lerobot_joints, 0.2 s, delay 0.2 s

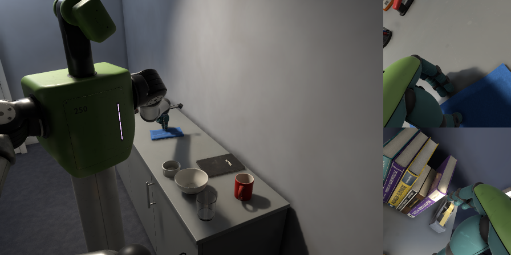R joints 54 34 -64 95 26 -84 73, 615 -177 897, 0 0 -100, 94 -35 0, 96, tips 15 -12 123, 21 106 124, 4 106 125, -13 107 122, -28 104 102. L joints -45 24 120 33 11 -47 32, -460 689 745, 4 -2 -100, 87 -48 4, 32, tips 14 -18 125, 20 -65 125, 4 -65 125, -10 -34 63, -20 -35 59. Camera 846 -328 1552, -65 62 -44, 69 72 0
{"right_j1.pos": 54.1, "right_j2.pos": 34.1, "right_j3.pos": -64.5, "right_j4.pos": 94.9, "right_j5.pos": 25.9, "right_j6.pos": -84.4, "right_j7.pos": 73.4, "right_grip.pos": 100, "right_thumb_x.pos": 14.9, "right_thumb_y.pos": -12.0, "right_thumb_z.pos": 123.1, "right_index_x.pos": 21.1, "right_index_y.pos": 105.6, "right_index_z.pos": 124.2, "right_middle_x.pos": 3.9, "right_middle_y.pos": 106.3, "right_middle_z.pos": 125.3, "right_ring_x.pos": -12.6, "right_ring_y.pos": 106.7, "right_ring_z.pos": 121.6, "right_little_x.pos": -28.2, "right_little_y.pos": 104.3, "right_little_z.pos": 102.2, "left_j1.pos": -45.5, "left_j2.pos": 24.2, "left_j3.pos": 120.4, "left_j4.pos": 33.1, "left_j5.pos": 10.9, "left_j6.pos": -47.5, "left_j7.pos": 31.6, "left_grip.pos": 34, "left_thumb_x.pos": 14.4, "left_thumb_y.pos": -17.5, "left_thumb_z.pos": 124.8, "left_index_x.pos": 20.4, "left_index_y.pos": -65.1, "left_index_z.pos": 125.1, "left_middle_x.pos": 4.1, "left_middle_y.pos": -64.9, "left_middle_z.pos": 125.3, "left_ring_x.pos": -9.7, "left_ring_y.pos": -34.4, "left_ring_z.pos": 63.1, "left_little_x.pos": -20.4, "left_little_y.pos": -35.0, "left_little_z.pos": 58.9}

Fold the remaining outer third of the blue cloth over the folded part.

{"right_j1.pos": 54.1, "right_j2.pos": 34.1, "right_j3.pos": -64.5, "right_j4.pos": 95.0, "right_j5.pos": 25.8, "right_j6.pos": -84.5, "right_j7.pos": 73.4, "right_grip.pos": 100, "right_thumb_x.pos": 14.9, "right_thumb_y.pos": -12.0, "right_thumb_z.pos": 123.1, "right_index_x.pos": 21.1, "right_index_y.pos": 105.6, "right_index_z.pos": 124.3, "right_middle_x.pos": 3.9, "right_middle_y.pos": 106.3, "right_middle_z.pos": 125.3, "right_ring_x.pos": -12.6, "right_ring_y.pos": 106.7, "right_ring_z.pos": 121.6, "right_little_x.pos": -28.2, "right_little_y.pos": 104.3, "right_little_z.pos": 102.2, "left_j1.pos": -45.4, "left_j2.pos": 24.3, "left_j3.pos": 120.4, "left_j4.pos": 32.4, "left_j5.pos": 10.8, "left_j6.pos": -47.1, "left_j7.pos": 31.7, "left_grip.pos": 12, "left_thumb_x.pos": 14.7, "left_thumb_y.pos": -18.8, "left_thumb_z.pos": 124.8, "left_index_x.pos": 20.5, "left_index_y.pos": -49.2, "left_index_z.pos": 119.9, "left_middle_x.pos": 5.0, "left_middle_y.pos": -40.0, "left_middle_z.pos": 110.9, "left_ring_x.pos": -9.9, "left_ring_y.pos": -34.3, "left_ring_z.pos": 63.3, "left_little_x.pos": -19.6, "left_little_y.pos": -35.1, "left_little_z.pos": 58.6}
